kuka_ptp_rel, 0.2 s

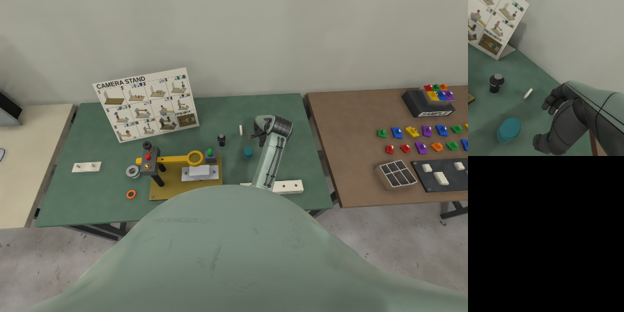R joints 23 14 90 16 -71 -26, 640 -158 128, -1 1 -100, 100 4 0, 56, tips 19 19 149, 30 94 149, 8 94 149, -13 48 79. Torso joints 840. Base. Camera 96 -4 942, 49 -3 -87, -6 -100 0

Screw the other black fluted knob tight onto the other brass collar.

PTP_REL {A1 4.15, A2 3.50, A3 -7.32, A4 2.17, A5 2.47, A6 -4.50}
GRIP(56.1)
